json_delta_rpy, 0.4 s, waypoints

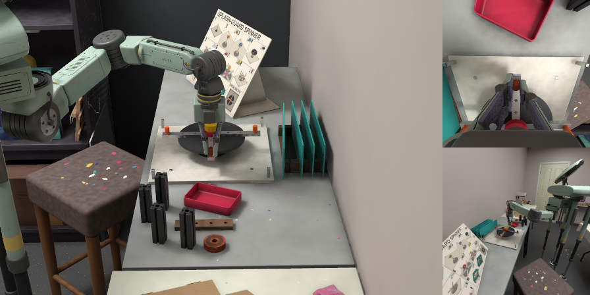R 666 -139 79, 1 2 -100, -87 50 0, 11. Base. Camera -73 -1501 908, 44 77 -47, 86 -50 -2

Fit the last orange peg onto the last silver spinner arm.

{"arm": {"position": {"x": 0.2, "y": 0.3, "z": 2.1}, "rotation": {"roll": -0.8, "pitch": 0.4, "yaw": 0.0}, "grip": 0.23}, "base": {"forward": 0.6, "left": -0.2, "turn_left": 0.0}}
